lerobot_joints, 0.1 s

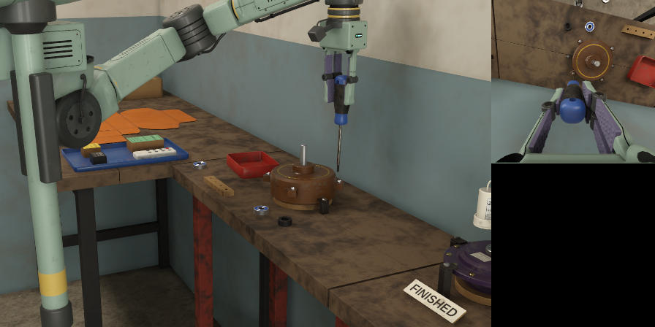R joints -9 110 73 77 74 109 116, 689 -299 1039, 1 -1 -100, 17 98 -1, 31. Torso joints 603. Base. Camera -400 -1068 1282, 69 66 -28, 69 -72 0
{"j1.pos": -8.7, "j2.pos": 109.9, "j3.pos": 73.5, "j4.pos": 76.9, "j5.pos": 73.6, "j6.pos": 108.9, "j7.pos": 116.1, "grip.pos": 26, "t1.pos": 602.9, "forward.pos": 0.0, "left.pos": 0.0, "turn_left.pos": 0.0}

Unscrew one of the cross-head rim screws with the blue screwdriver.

{"j1.pos": -8.7, "j2.pos": 107.8, "j3.pos": 71.9, "j4.pos": 77.7, "j5.pos": 75.5, "j6.pos": 109.8, "j7.pos": 140.2, "grip.pos": 18, "t1.pos": 602.9, "forward.pos": 0.0, "left.pos": 0.0, "turn_left.pos": 0.0}
